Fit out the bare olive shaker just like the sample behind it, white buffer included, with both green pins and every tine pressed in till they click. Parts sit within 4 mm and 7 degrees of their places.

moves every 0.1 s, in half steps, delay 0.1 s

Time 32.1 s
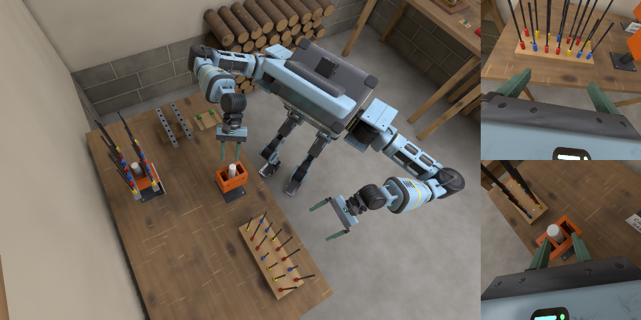C561 R503723375499577436400500502041e471698480 L592745315424557468461500592110e709717349

R437530577502484500503
R437528577502484500500
R437530577502484500500
R435530577502484502500
R438530579502484502500
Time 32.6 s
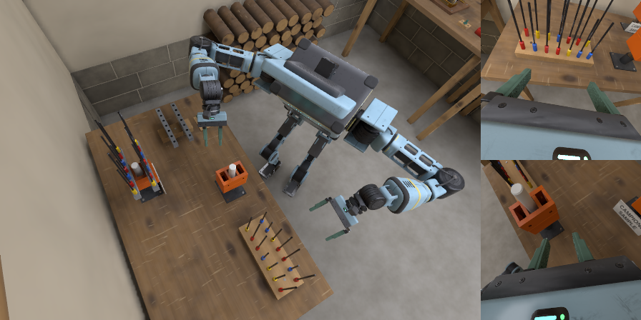C561 R488730393508577437401501489044e471706501 L592745315424557468461500592110e709717349

R438528579502484500500
R437530577504484500500
R437530577504484500500
R437530577502484502500
R438528579502484500500
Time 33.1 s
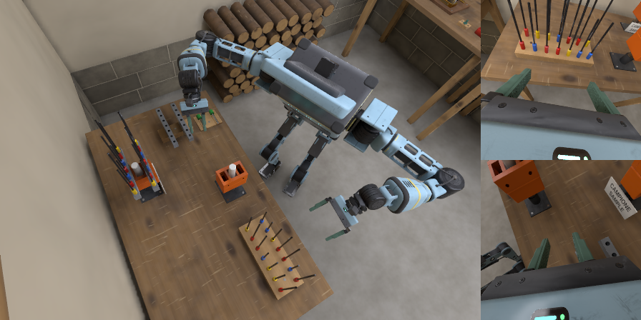C561 R470738416518578440404501473044e477714523 L592745315424557468461500592110e709717349

R438530579502484500500
R437530577502484500500
R439528577502484500500
R441526575502484502500
R445526569502486502500
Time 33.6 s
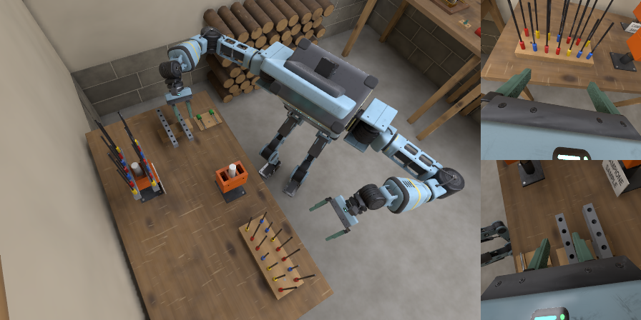C561 R453746437526578443409501459044e481716531 L592745315424557468461500592110e709717349

R456522554502490500500
R470516537502492500500
R485506519
hold
hold
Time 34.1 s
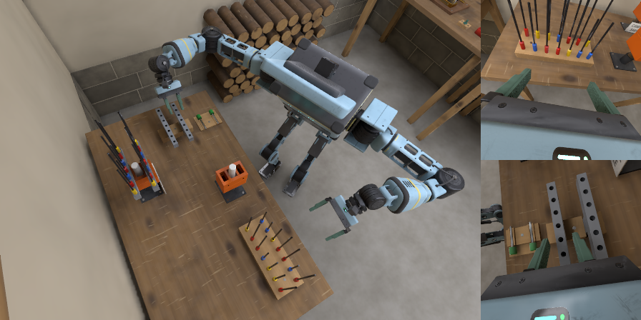C561 R445750448530579446412500452044e481716532 L592745315425557468461500592110e709717349

R502504498500500500496
R506526494
R509548488500500498493
R511556485
R511550485
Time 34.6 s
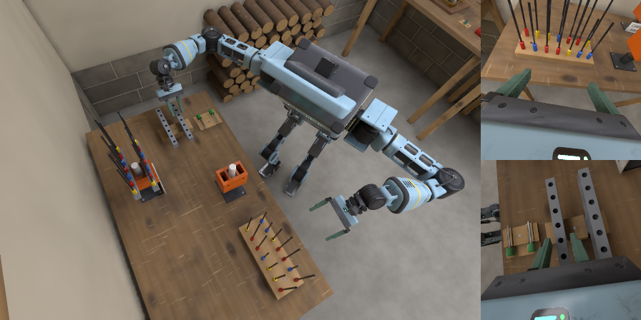C561 R446756446530579446412501452036e481717532 L592745315425557468461500592110e709717349

R508530492
hold
hold
R500500502498500500464
hold
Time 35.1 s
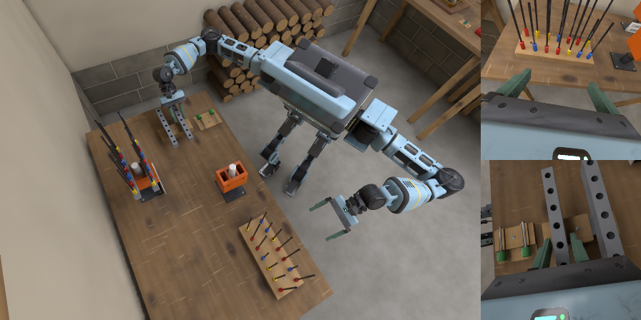C561 R448762444530578446412501452035e481718532 L592745315424557468461500592110e709717349

hold
hold
R500496500
R500476500
R500452498
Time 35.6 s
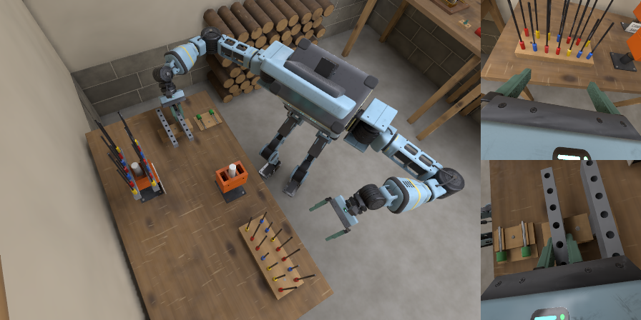C561 R447761444530578445412501452022e482718532 L592745315425557468461500592110e709717349

R502436498
R508428494
R525434479
R544442460500502500500
R562448445
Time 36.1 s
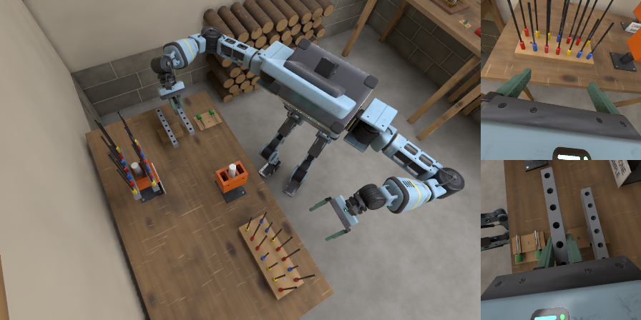C561 R453743440530578446412501452022e481716530 L592745315425557468461500592110e709717349

R573452437
R577456434
R577456434e482488467
R577454432e482482459 Le500498500
R577454432
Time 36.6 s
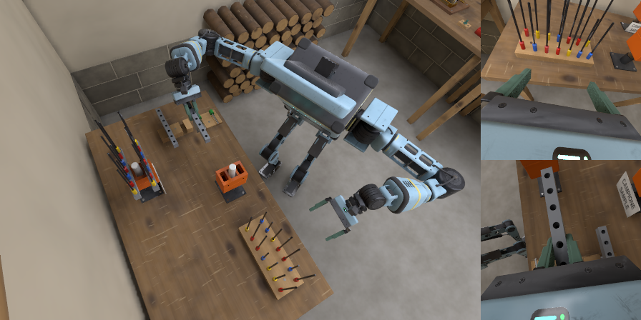C561 R473731423530579446412501452022e476713522 L592745315424557468461500592110e709716349

R577456434
R577456434
R577458432
R575462431e487470427
R571472427
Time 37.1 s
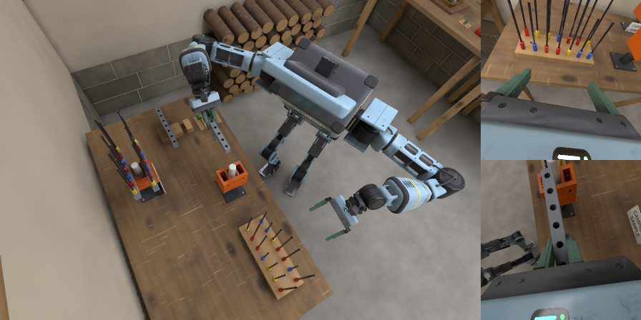C561 R493720405530579447412501452022e471707504 L592745315425557468461500592110e709717349

R565482425498500500500
R557494423
R551504422
R549512422
R545514426e509486426
